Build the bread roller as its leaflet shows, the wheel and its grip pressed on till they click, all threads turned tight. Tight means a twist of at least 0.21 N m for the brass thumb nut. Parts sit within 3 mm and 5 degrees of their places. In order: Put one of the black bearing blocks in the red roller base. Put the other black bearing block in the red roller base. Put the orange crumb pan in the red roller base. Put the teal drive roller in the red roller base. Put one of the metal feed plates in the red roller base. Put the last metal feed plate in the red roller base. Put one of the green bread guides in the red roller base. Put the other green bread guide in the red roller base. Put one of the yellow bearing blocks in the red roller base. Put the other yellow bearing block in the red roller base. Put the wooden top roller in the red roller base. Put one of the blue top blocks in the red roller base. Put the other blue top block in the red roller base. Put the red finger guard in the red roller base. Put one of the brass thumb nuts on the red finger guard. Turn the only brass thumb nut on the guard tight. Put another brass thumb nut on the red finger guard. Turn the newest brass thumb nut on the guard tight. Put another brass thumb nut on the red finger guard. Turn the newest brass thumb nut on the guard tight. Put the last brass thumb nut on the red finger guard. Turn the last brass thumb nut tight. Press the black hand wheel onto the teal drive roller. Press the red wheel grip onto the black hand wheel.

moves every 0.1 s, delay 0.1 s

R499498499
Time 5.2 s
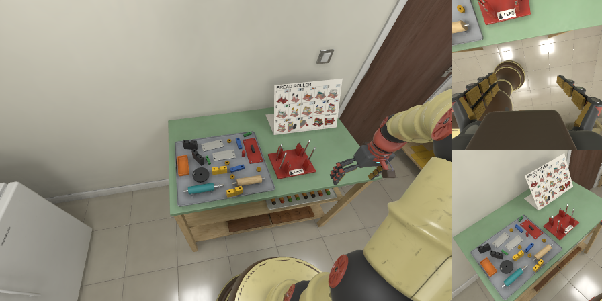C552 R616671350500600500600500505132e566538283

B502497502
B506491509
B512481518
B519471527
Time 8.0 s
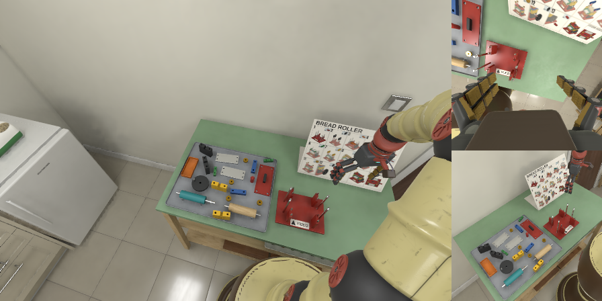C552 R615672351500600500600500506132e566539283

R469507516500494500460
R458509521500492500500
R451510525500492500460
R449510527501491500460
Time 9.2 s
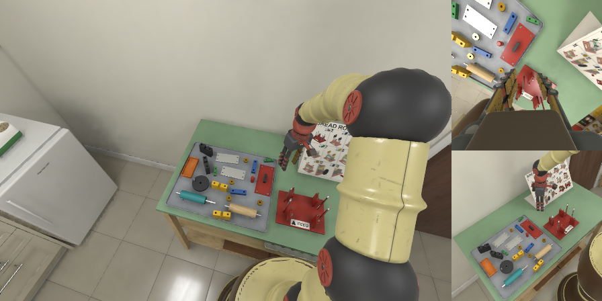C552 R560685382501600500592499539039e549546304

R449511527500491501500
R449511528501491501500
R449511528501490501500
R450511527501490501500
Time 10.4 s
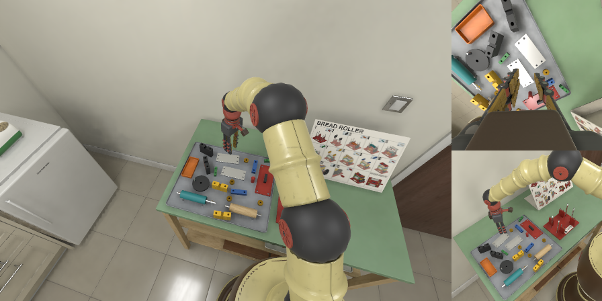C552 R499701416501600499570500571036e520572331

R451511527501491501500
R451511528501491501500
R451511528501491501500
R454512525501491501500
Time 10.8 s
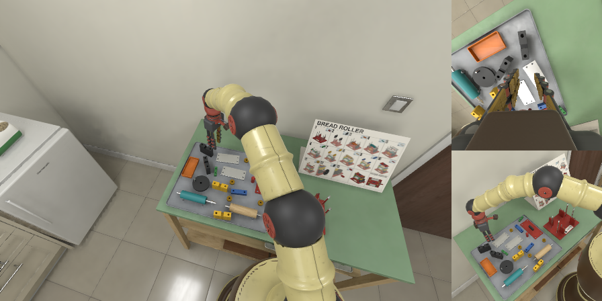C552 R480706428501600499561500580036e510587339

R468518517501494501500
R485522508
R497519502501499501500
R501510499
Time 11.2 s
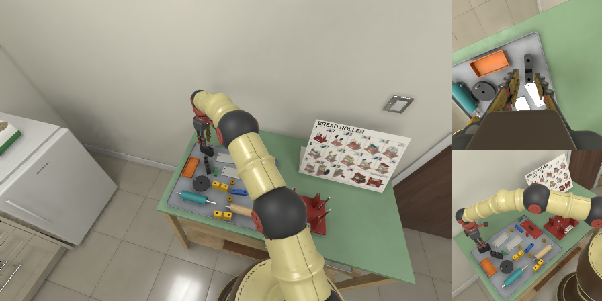C552 R471714432501600499556500583036e505599343

R502503499
hold
hold
R501499499
hold
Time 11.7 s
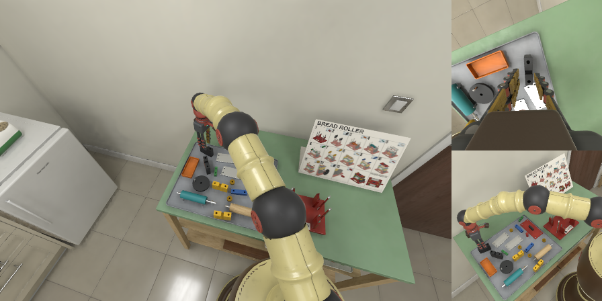C552 R471716433500600500556500583036e505600343

hold
R502497498
R503496498
R503496497
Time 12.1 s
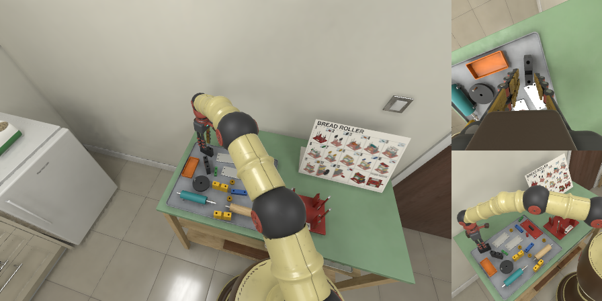C552 R471716433500600500556500583036e505600343

hold
hold
R501498499
hold
R501499499
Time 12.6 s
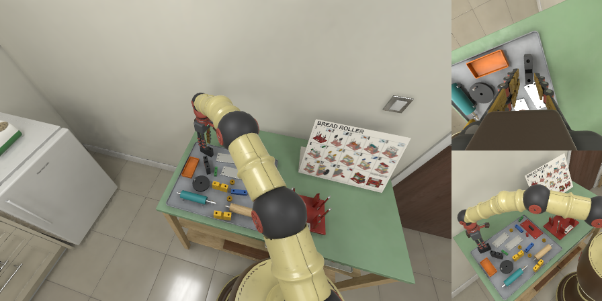C552 R471715433500600500556500583036e505599343

R500504502
R499512505
R500520504
R501523502501499500464
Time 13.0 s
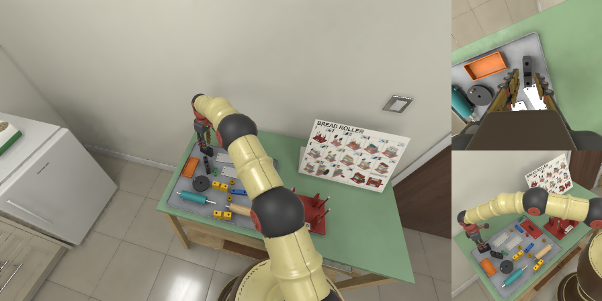C552 R470720435500600500556500583036e504605345

R501519499
R501513498
hold
hold
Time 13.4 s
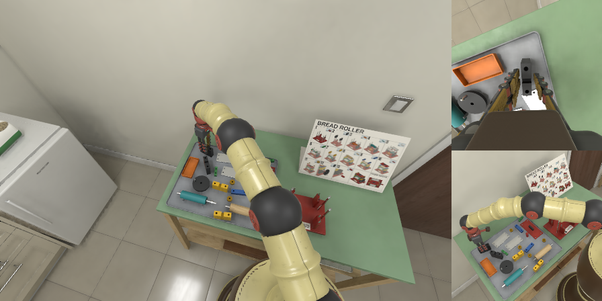C552 R471727434501600500555499583027e504608345

R501498499
hold
hold
hold
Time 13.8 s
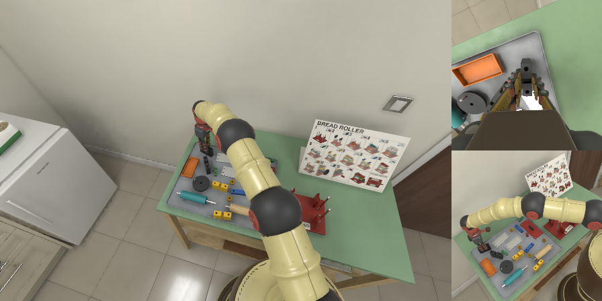C552 R470727435500600501555499583021e504608346

hold
hold
R502490499
R502480498500501501500
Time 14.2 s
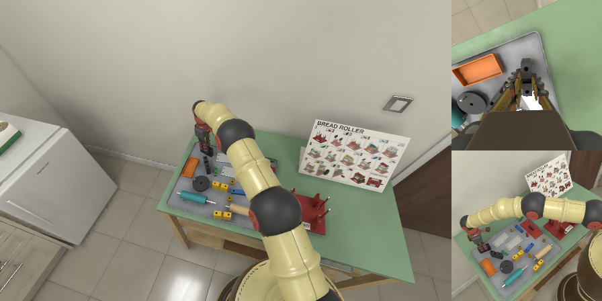C552 R471726434501600500555499584021e504608345

R505465496500502501500
R510457490500503500500
R523461480500508500500
R536471469499513500500
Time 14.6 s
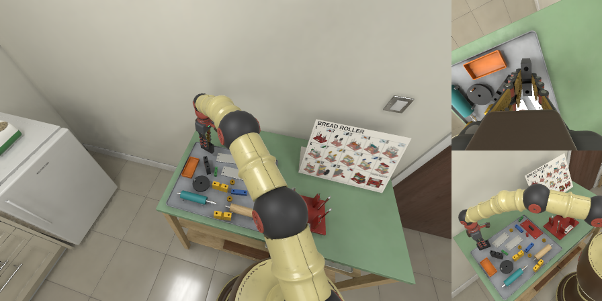C552 R475712431500600501560499580021e507594341

R544479463499515500500
R545479463499515500500
R544480463499516499500
R544480463499516499500
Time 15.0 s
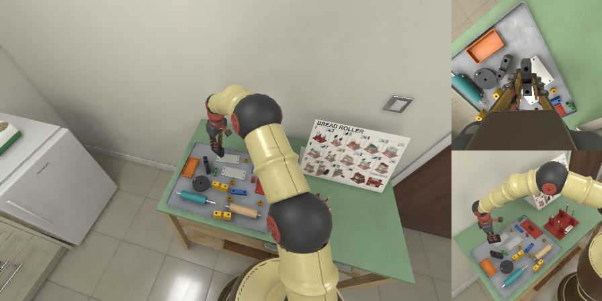C552 R491705417499600501575499566021e516575332

R543480463499516499500
R544480463499516500500
R544480462498516500500
R545480463499516500500
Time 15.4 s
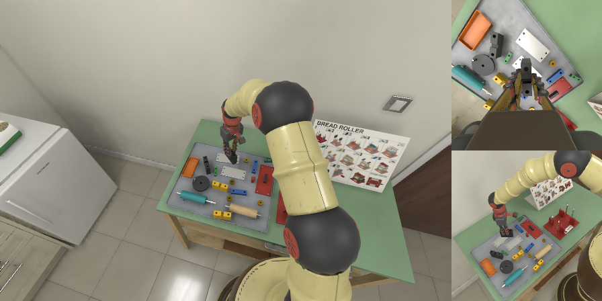C552 R508698402499600501588500548021e526561321

R544480464499516499500
R544480463499516499500
R544480463499515499500
R545480463499515500500
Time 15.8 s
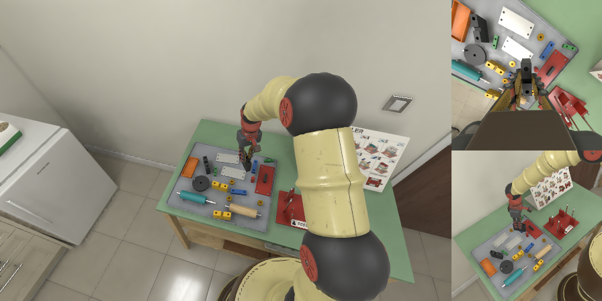C552 R525691388500600501596500528021e534551309

R545481463499516500500
R544481463499516499500
R544480464499516499500
R544480464499516499500
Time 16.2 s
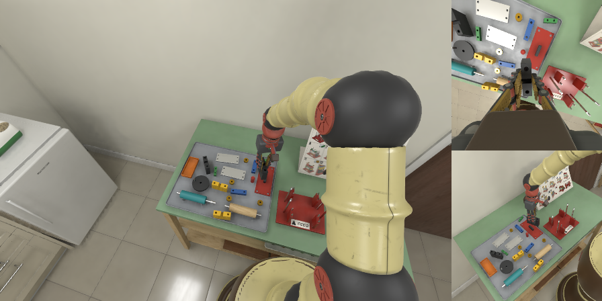C552 R541684373500600501600500506021e541543295

R544480463499516500500
R544480463499516499500
R544481464499516499500
R541484466499514499500
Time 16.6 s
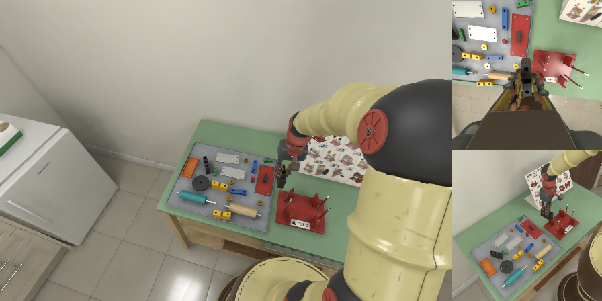C552 R558677359500600501599501484021e547537281

R530497476499510499500
R517511487499506499500
R507516496
R502512499
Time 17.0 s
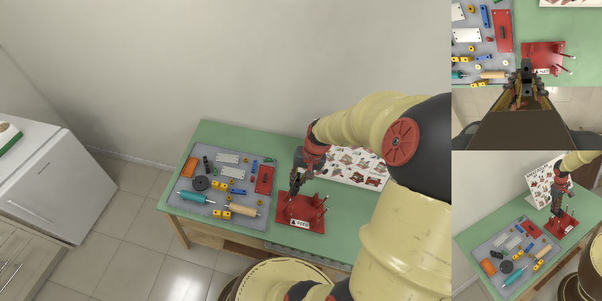C552 R566679352500600500597500474021e549537280

R500504499
hold
hold
hold
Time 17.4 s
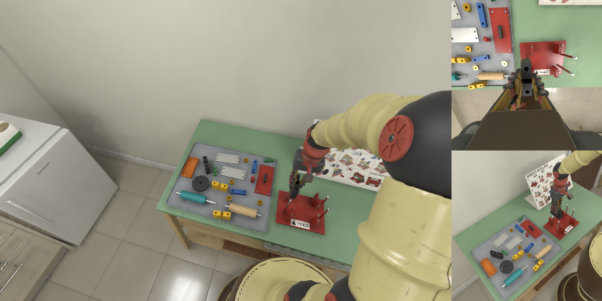C552 R567681352500600500597500474021e549537280

hold
hold
hold
R499499500
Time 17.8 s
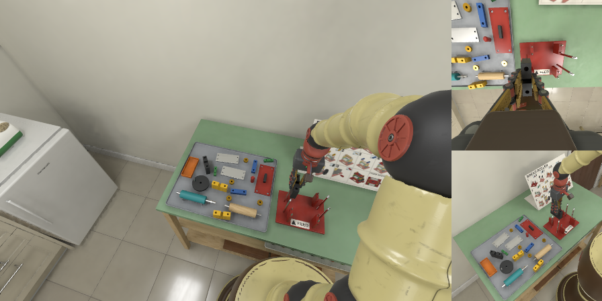C552 R567681352500600500597500474021e549537280

hold
hold
hold
R501502499
R501507499
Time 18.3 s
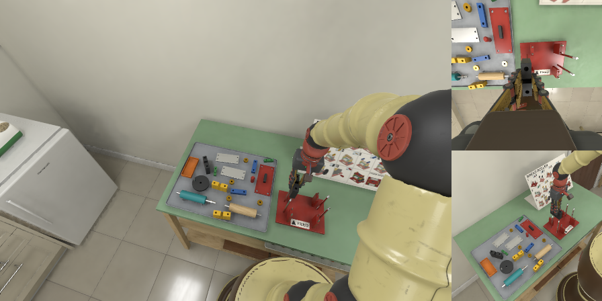C552 R566681352500600500597500474021e549537280

R502511499
R502510499
R502509498
R501507498
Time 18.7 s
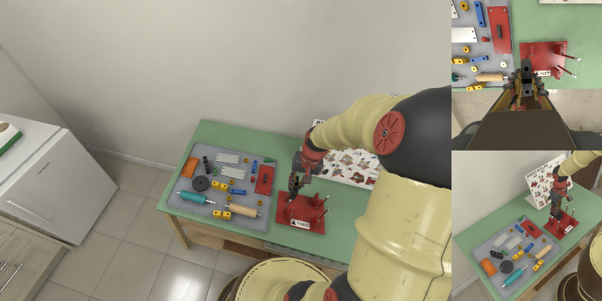C552 R567686352500600500597500474021e550539284

R500506498
R500507499
R500514499e503506516
R500519499e504508520
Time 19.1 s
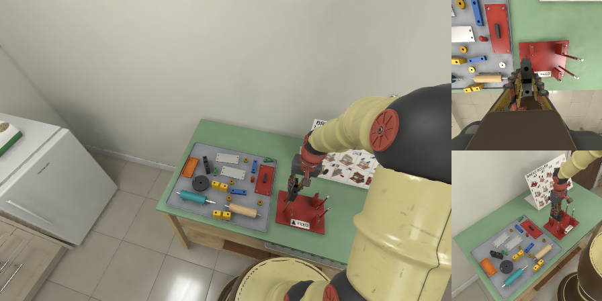C552 R567689352500600500597500474021e551540287

R500514499e503507516
R500505499e501504507
Re500502502
hold
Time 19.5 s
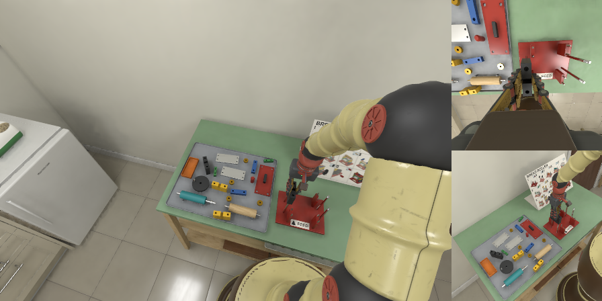C552 R567695352500600500597500474021e551542290

hold
hold
R501506499
R501514499
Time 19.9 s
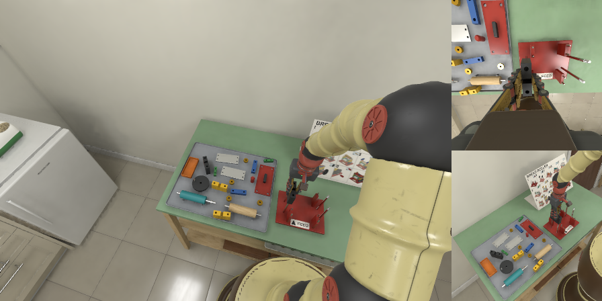C552 R567695352500600500597500474021e552543291

R500524499
R500529499
R500533499
R500533499
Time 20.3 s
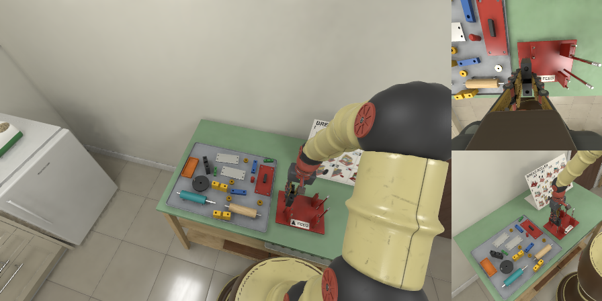C552 R567706352500600500597500474021e554549299

R500533499
R500531499
R500526499
R500519499500500500510
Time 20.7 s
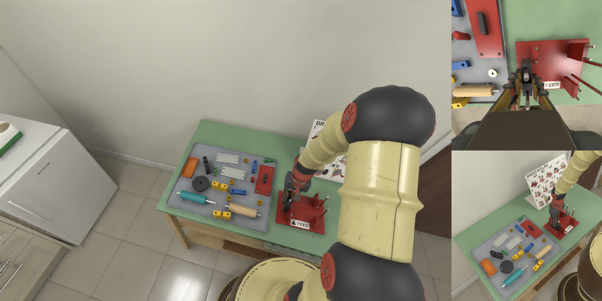C552 R567720352500600500597500474021e556557308

R500512499
R500507499
hold
hold
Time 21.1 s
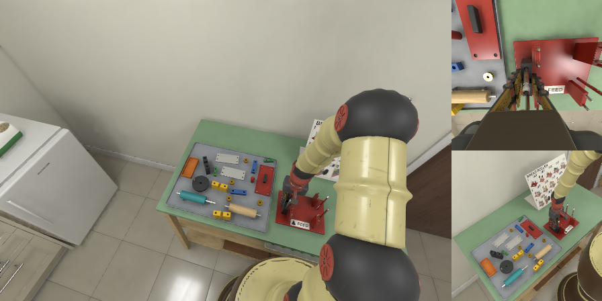C552 R567725352500600500597500474025e557560311

hold
R500499498
hold
hold
hold
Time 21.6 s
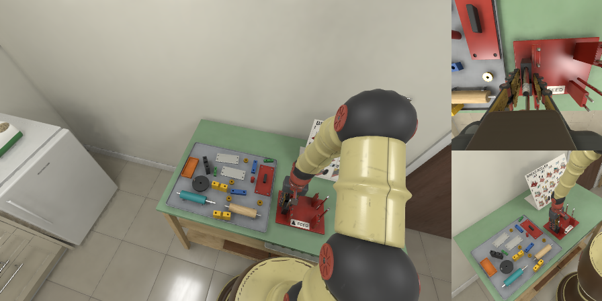C552 R567725352500600500597500474031e557560311

hold
hold
R500498499
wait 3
R500490499
R500479499
R500463499
R499453498
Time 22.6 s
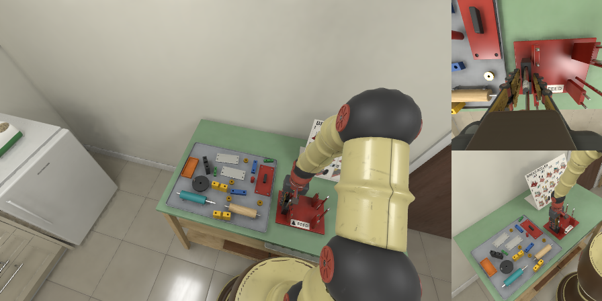C552 R567720352500600500597500474031e555555305

R499445499
R496445501499499500505
R482455510499497500500
R467470519499495500500
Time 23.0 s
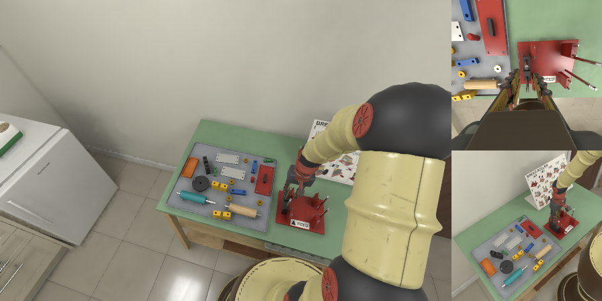C552 R566699353500600500597500475031e551544293

R455485526499494500500
R451493529500493500500
R449498529500492500500
R449498528500492501500
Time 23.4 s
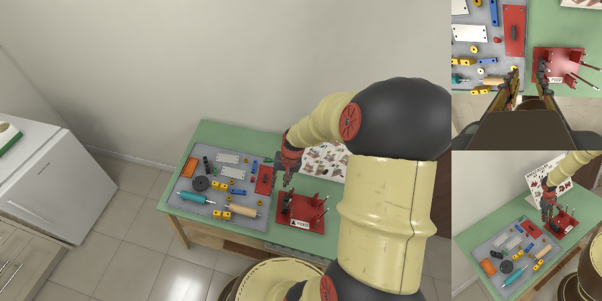C552 R549694363501600500599498483036e543544296

R449497528500492501500
R450497528501492502500
R450499528501492501500
R450499529500493501500
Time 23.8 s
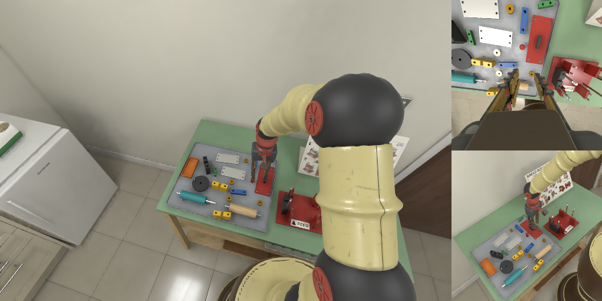C552 R529693375501600500600499494036e534548303

R450501529500493501500
R451504529501493502500
R451508528501492502500
R452510528501492501500
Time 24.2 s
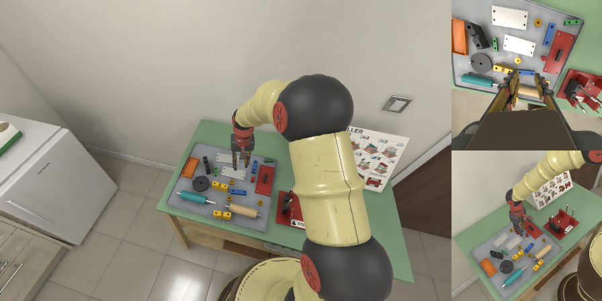C552 R509694386501600500600499504036e525555312

R452514527500492501500
R453518526500492501500
R454521527501492501500
R456523526501493501500
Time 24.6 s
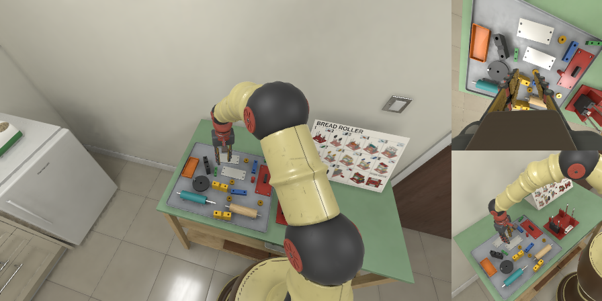C552 R490700398501600499599499515036e515566322

R457524525501493501500
R460524522501493501500
R473526515501495501500
R488525507
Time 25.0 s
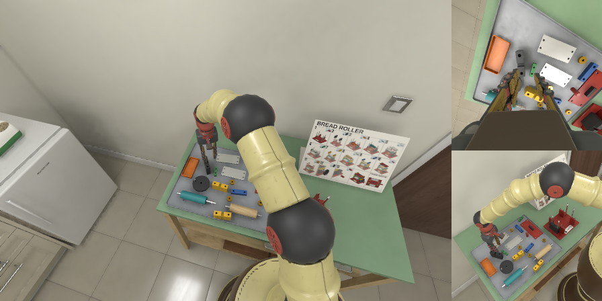C552 R473711408501600499597499525036e506579330

R499520501
R502511499
R501504499
hold
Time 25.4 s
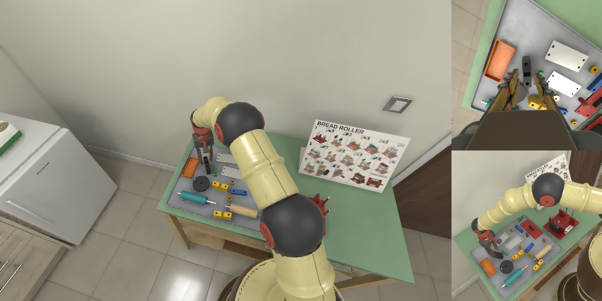C552 R472718409501600499597499525036e505583332

hold
hold
hold
hold
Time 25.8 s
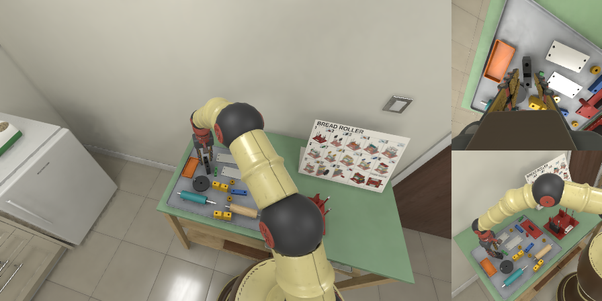C552 R472718409501600500597500525036e505583332

hold
R503497499
hold
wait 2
R501505498501499501500
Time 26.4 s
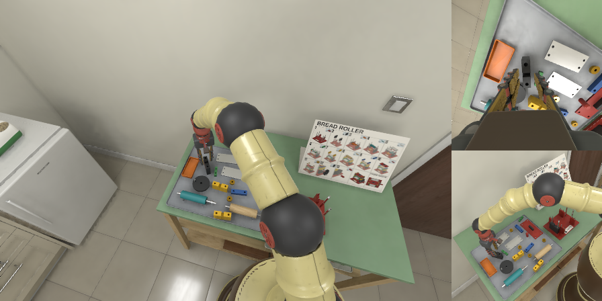C552 R472718409501600500597500525036e505583332

R501511498
R501517498
R501517499500500500464
R501515499
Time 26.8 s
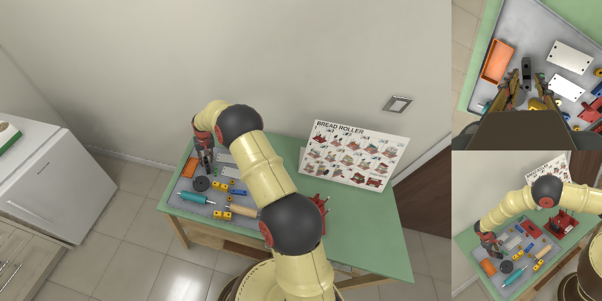C552 R472724409500600500597500526036e504587334

R501511499
hold
hold
hold
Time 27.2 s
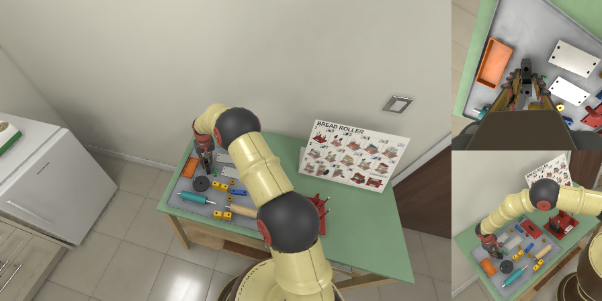C552 R472728409500600500597500526022e504589334

hold
R501498499
hold
hold
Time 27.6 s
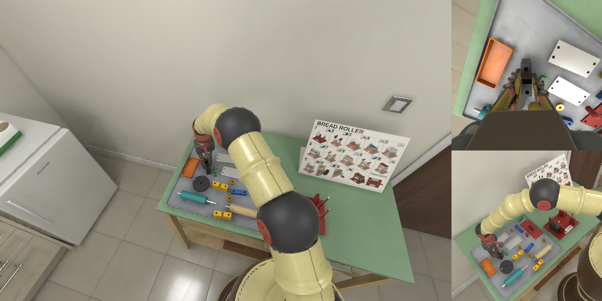C552 R472728409500600500597500526021e504589335

R501490499
R502480498
R504466497
R510458494500501500500
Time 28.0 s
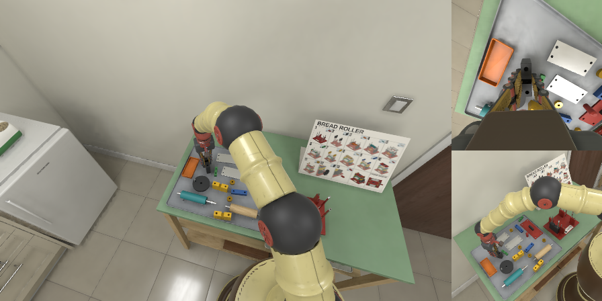C552 R473722408500600501596500526021e505584332

R524458488500503500500
R539465481499505500500
R548471476499505500500
R549472476499505500500
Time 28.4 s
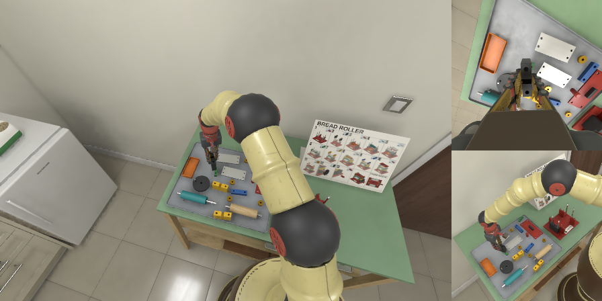C552 R485707402499600501598501521021e514570325

R548473476499506499500
R548474476499506499500
R548475476500506499500
R550477475500505499500
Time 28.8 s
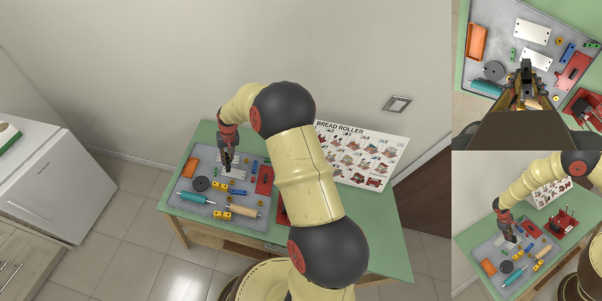C552 R504698393499600501599500513021e524558315

R551478475499506499500
R551480474499506500500
R551482474499506500500
R552484474499505499500
